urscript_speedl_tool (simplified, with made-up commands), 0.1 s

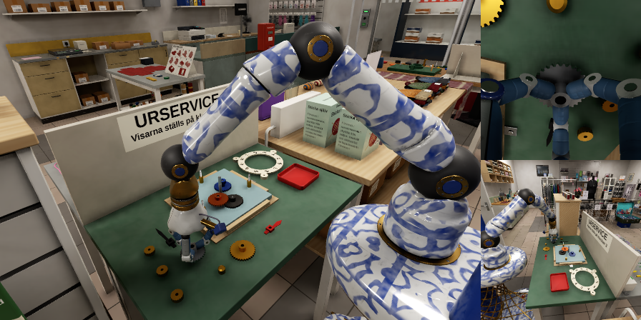R -131 519 467, -1 100 0, -87 -1 -49, 14, tips 0 -15 131, 13 7 132, -13 7 131. Base. Camera 549, -1 49 87, 100 2 0

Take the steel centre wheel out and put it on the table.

speedl(in_tool([-0.002, 0.001, -0.004, 0.00, 0.00, 0.00]), a=5)
rq_move(255)
set_thumb([0.000, -0.040, 0.028])
set_index([0.055, 0.030, 0.045])
set_middle([-0.055, 0.035, 0.049])
set_base([0.000, 0.000, 0.00])
